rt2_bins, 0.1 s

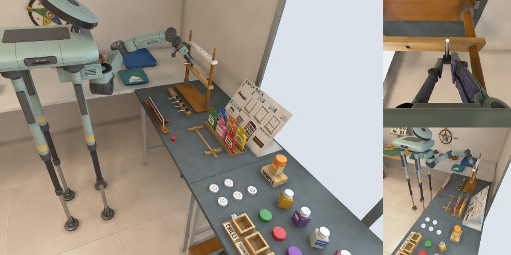R 860 155 1050, 64 0 -77, 0 100 -1, 17. Base. Camera 86 -1321 1772, 39 68 -62, 90 -43 9

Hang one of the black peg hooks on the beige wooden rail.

0 128 128 126 128 128 128 255 128 128 128
